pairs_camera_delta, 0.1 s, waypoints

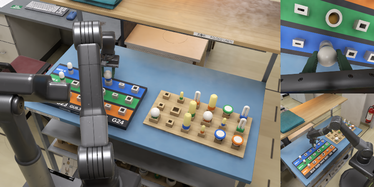R -169 -97 1581, -7 71 70, -100 -9 -1, 43. Base. Camera 1997, 1 -70 -71

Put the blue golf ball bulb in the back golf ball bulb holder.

position x=+0 y=+2 z=+2 grip=+16 | base forward=+0 left=+0 turn_left=+0.0
